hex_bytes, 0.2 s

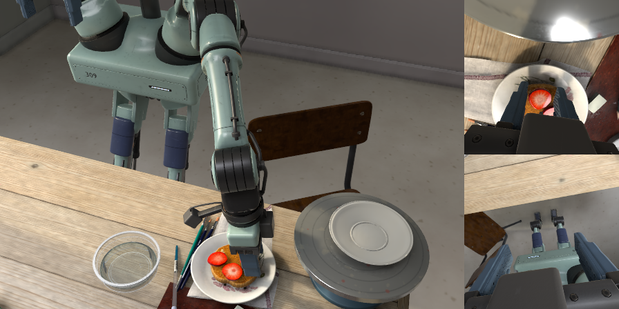R -342 385 838, 0 100 0, -95 0 31, 94. L 42 708 509, 16 99 -3, -14 0 -99, 40. Camera 746, 0 66 75, 100 0 0

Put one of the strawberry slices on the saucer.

8008008008008008000008008008008008008009A1
